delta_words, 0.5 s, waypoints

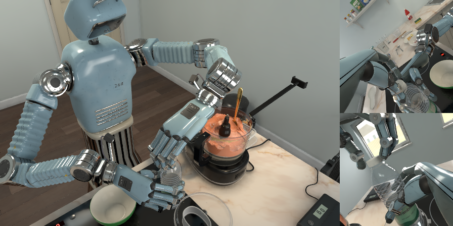R 6 596 478, 71 40 58, 65 -5 -76, 58, tips 14 48 128, 25 122 128, 6 123 128, -11 123 123, -28 118 106. L 5 491 479, 0 100 0, 76 0 65, 42, tips 16 -60 128, 25 -119 127, 6 -118 127, -11 -119 123, -27 -122 106. Camera 1712, 0 60 80, 100 0 0

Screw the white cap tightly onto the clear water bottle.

R up 1 tipaway 0 close 15t500510500i500488499m501493498r500497499l500500500 L right 0 ccw 21t500500500i500500500m501500500r500500499l500500500
